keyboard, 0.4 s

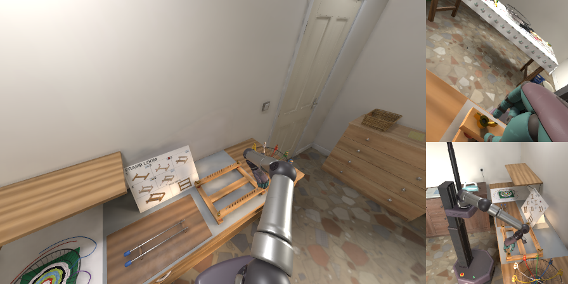R 325 805 578, 8 99 -6, 55 -9 -83, 13, tips 15 27 125, 15 67 125, 7 43 73, -10 40 65, -21 39 59. Base. Camera 889, 0 61 80, 100 0 0

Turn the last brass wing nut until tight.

> d7 r18 w4 i2 q43 j5
